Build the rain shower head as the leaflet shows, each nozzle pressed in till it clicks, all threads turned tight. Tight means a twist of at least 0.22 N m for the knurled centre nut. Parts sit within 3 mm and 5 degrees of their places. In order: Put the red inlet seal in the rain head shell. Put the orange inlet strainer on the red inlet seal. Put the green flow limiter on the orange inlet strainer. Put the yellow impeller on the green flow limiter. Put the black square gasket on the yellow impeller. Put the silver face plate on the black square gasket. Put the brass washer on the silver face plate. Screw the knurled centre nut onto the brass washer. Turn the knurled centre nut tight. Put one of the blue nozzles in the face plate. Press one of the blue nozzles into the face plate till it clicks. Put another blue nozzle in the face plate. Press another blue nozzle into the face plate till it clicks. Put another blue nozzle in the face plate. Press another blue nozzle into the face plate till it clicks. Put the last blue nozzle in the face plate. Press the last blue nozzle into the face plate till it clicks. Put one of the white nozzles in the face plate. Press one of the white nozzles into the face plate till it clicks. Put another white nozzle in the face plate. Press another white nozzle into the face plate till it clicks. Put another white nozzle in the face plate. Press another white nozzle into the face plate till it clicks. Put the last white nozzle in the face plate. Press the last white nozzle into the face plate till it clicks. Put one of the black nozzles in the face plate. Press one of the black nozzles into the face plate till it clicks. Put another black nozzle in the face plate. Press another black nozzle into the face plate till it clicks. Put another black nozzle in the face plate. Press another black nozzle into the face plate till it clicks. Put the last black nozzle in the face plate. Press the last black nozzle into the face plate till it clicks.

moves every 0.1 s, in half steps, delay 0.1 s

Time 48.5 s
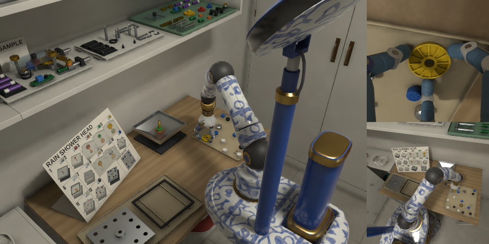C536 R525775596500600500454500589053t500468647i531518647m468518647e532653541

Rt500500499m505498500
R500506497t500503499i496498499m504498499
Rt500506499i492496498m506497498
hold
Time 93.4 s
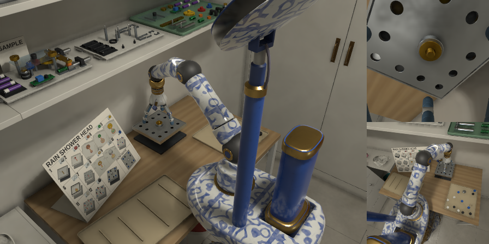C536 R465746603500600500421500561141t500423647i569540647m431540647e501650538

R572454515500498500500t500506500i491495499m509495499
R588468517500496500500t500505500i491495499m509495499
R595490521t500504500i491495500m509495500
R597510522500498500500t500505500i490494500m510494500
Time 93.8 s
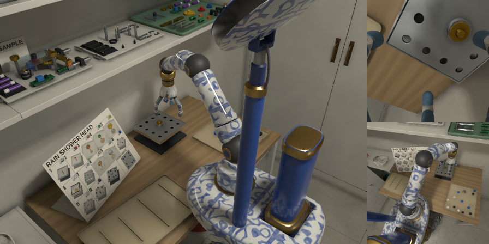C536 R480737606500600500419500559113t500435647i556532647m444532647e510643537

R595528521500498500500t500506500i489494500m511494500
R592538521498496499500t500508500i490494500m510494500
R591544520t500508500i490494500m510494500
R591544520500498500500t500508500i490494500m510494500
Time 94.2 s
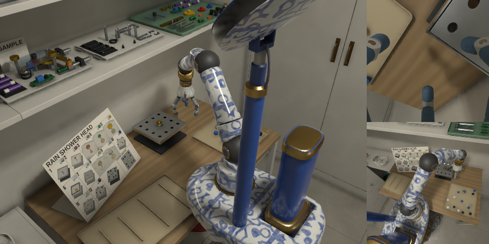C536 R501742610500600500418500557090t500442647i544526647m456525647e518642540

R592544518t500508500i490494500m510494500
R591542520500498500500t500508500i490494500m511494500e530518526
R591544520t500511500i491495500m505497500
R588544517501498498500t500512500i495497500m505497500
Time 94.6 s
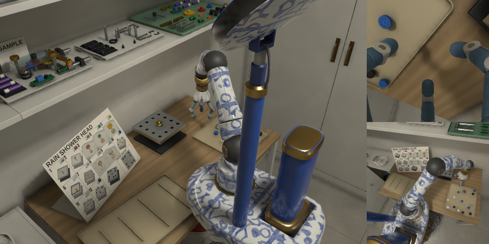C536 R521752614499600499417500556065t500452647i532519647m468518647e526645547

R583540517t500512500i497498500m503498500
R573534516500498500500t500502499i496498499m504498499
R551524512t500504499i492495498m508495498
R529514505t500504500i499500500m501500500
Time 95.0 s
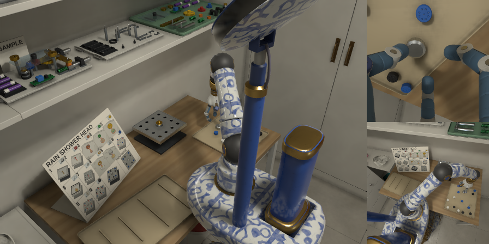C536 R539760618500600499416500555048t500465647i527515647m473515647e535650553

R513504503503500500500t500504499i498499499m502499499
Rt500501500i504502501m497502501
R500500500t500501501
Rt500501501
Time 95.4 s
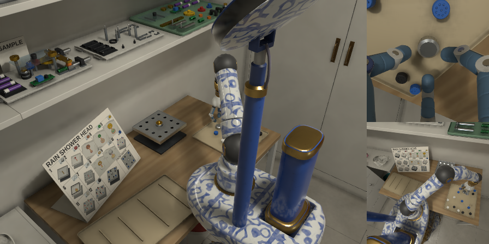C536 R543762619499600500416499554042t500468646i523514646m476514646e537652554

hold
R499510502
R499522502
R498536503
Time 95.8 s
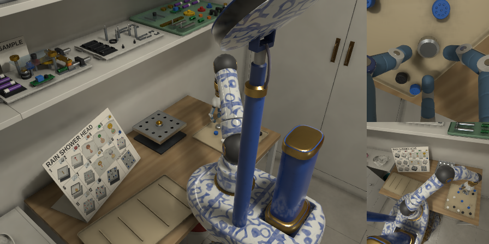C536 R543763619499600500416500554044t500469647i526515647m474515647e537652554

R498544503500500497500
R499540502
R500528500500500500500t500503500i498499500m502499500
R501516498t500509500i493496500m507496500
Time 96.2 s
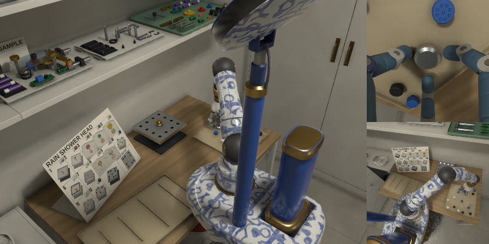C536 R543772620501600500416501554044t500469647i526515647m474515647e536657557

Rt500503499i497499499m503498499
R500502500t500506498i492496498m507496498
Rt500501500i497498500m500500501
Rt500499501i500500501m499501501
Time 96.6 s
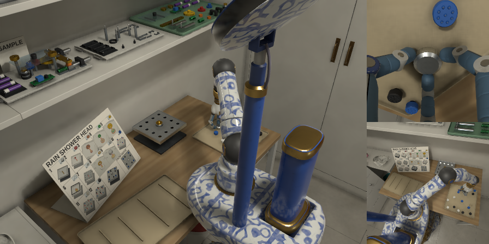C536 R543774620500600500416500554034t500475646i521512646m478513646e536659558

R500502500500498500500t500502499i498499499m503498499
R500502500t500506498i493496497m508495497
Rt500503499i496498498m504497498
Rt500503499i496497498m504497498
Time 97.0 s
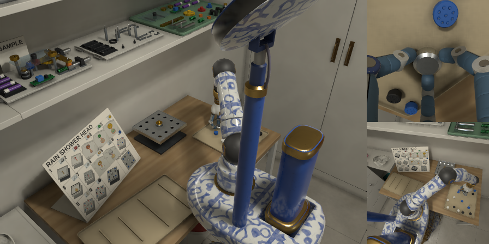C536 R543774620500600500416500554032t500476646i520512646m479512646e536659558

Rt500504499i495497498m505497498
R500498500t500505498i494496497m507497497
R500488500
R496474499
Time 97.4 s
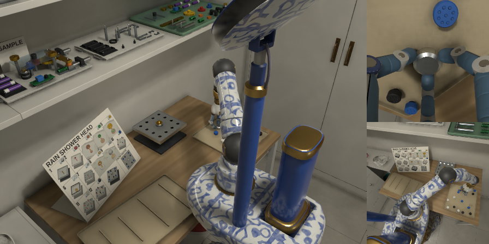C536 R543774620500600500416500554032t500476646i520512646m479512646e536659558

R479458494500494500500t500505498m506496497
R457448490500488500500
R433446486500482500500t500506498i492496497m507495497
R418450482500478500500t500507497i491495496m509495496
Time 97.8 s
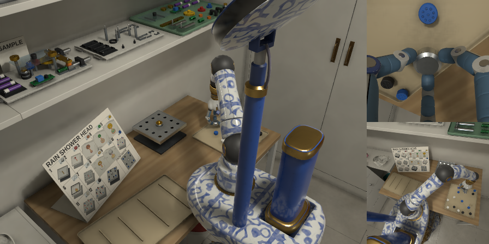C536 R536765618500600500413500549031t500476646i520511646m479512646e534653555

R410452479500478500500
R409454477500478500500
R409456480500476500500
R409460480499476502500
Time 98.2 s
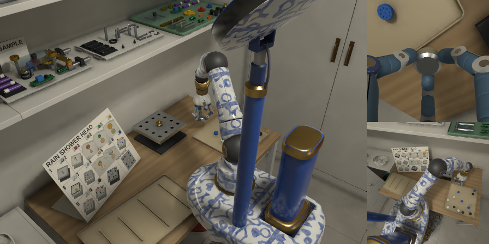C536 R517754614500600501406500533031t500476646i520512646m480512646e527646548

R405464479499476502500
R405468479500476500500
R406472478500476500500
R403476478500476500500
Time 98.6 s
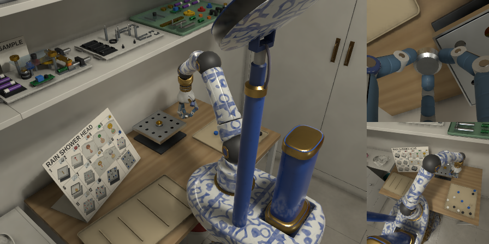C536 R496747609500600501401500515031t500476646i520512646m480512646e519644543

R402480477500476500500
R402484477499478502500
R410484479499480502500
R422486483500480500500
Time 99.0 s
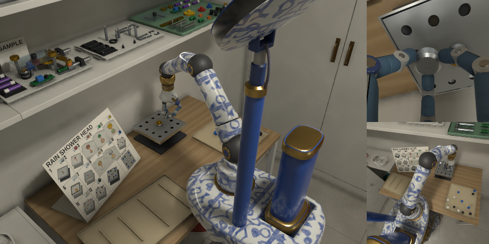C536 R474743604500600500400500497031t500476646i520512646m480512646e511645540

R444492487500486500500
R465494493499492502500
R485496496
hold
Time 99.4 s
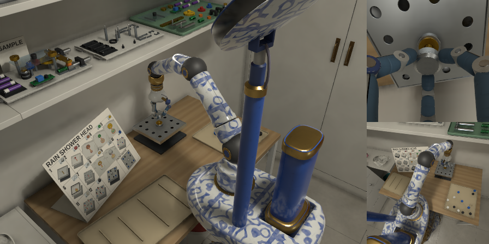C536 R464741602500600500401500488031t500476646i520512646m480512646e506648540

R500500500502500501500
hold
hold
hold
R501504498
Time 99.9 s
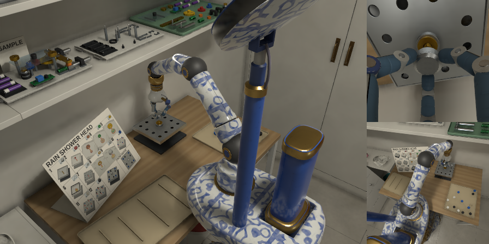C536 R463741602500600500401500488031t500476646i520512646m480512646e506648540

R501508498
R500510500
R500510500
R500510500
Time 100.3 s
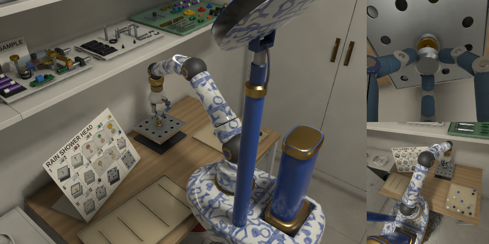C536 R464743602500600500401500488031t500476646i520512646m480512646e506648540

R500510500
R501512498
R501512498
R500510500
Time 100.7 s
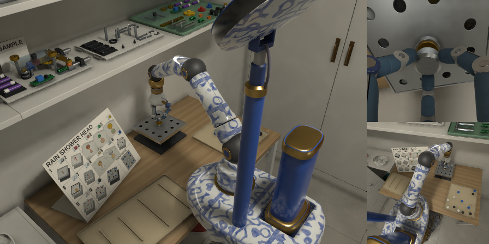C536 R464746602500600500401500488031t500476646i520512646m480512646e505649540

R500510500
R500510500
R500510500
R500508500
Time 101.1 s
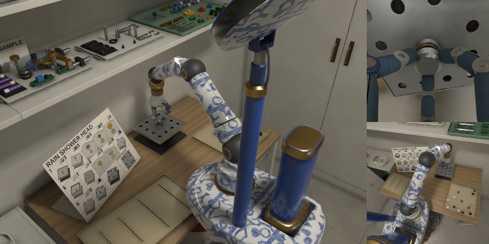C536 R464748602500600500401500488031t500476646i520512646m480512646e505650541

R501504498
R500498500
R500498500i492494497
hold
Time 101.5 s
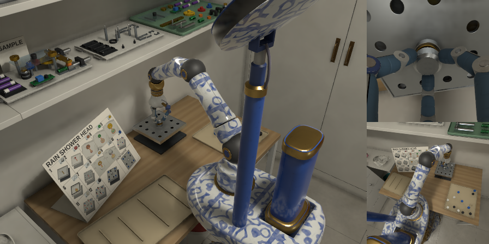C536 R463748602500600500401500488031t500476646i520512645m480512646e505650541

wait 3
R501500498500524500500t500510497i488491494m513493495
R501500498500554500500t500511496i486491493m514493494
R501500498498580499500m514492494
R500500500498600499500m514491493
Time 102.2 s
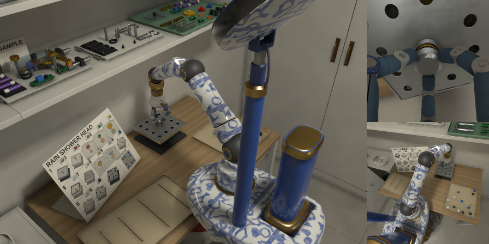C536 R463748602500600500400500507030t500477646i520511646m480513646e504650540

R500500500500608500500
R501500498500608500500
R503500500500610500500
R503500500500610500500m513490494
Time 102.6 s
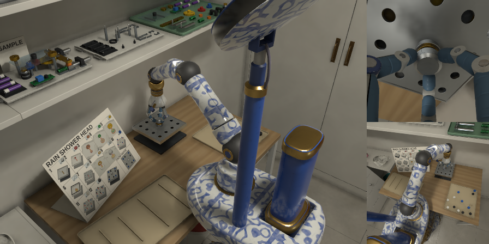C536 R463748602500600500435500576030t500477646i520511646m481513646e499651537

R501500498500610500500
R501500498498610499500
R501500498498610499500i484493493m512489494
R501500498500608500500
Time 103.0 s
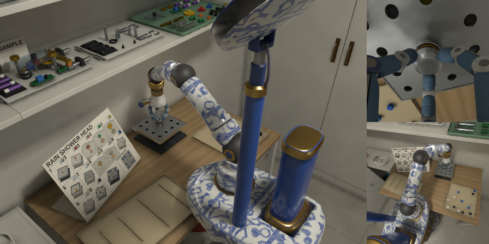C536 R463748602500600500512500599030t500477646i521511646m481513646e495652535

R501500498500610500500
R501500498500612500500
R501502498500608500500
R501500498498608499500
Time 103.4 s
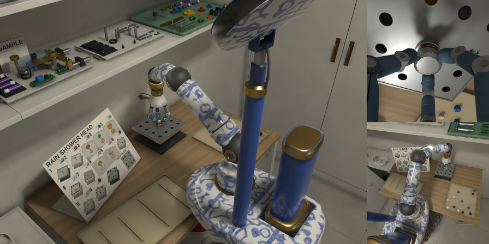C536 R463748602500600500582500558030t500477646i520511646m480512646e490654532

R501500498498610499500e474518485
R501502498500610500500
R501500498500610500500
R501500498498606499500
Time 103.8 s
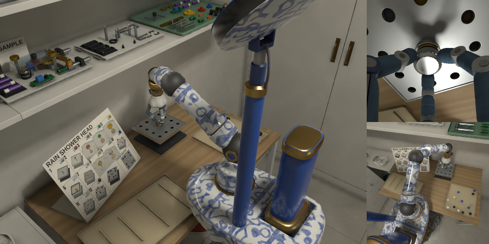C536 R463748602500600500598500479030t500476646i520511646m480512646e485657529

R501502498500588500500
R501502498500568500500
R500500500500538500500
Rt501512495i486493494m513493494
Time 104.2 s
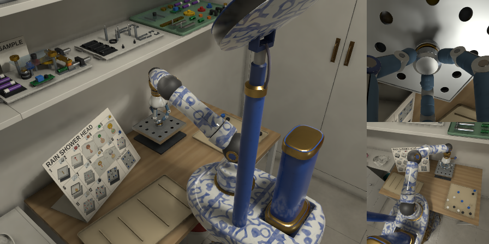C536 R464748602500600500564500423030t500476646i519511645m480511646e482660527

hold
hold
R500502500500502500500t500506498i493496497m507496497
R500502500500504500500t500499500i500499500m500499500
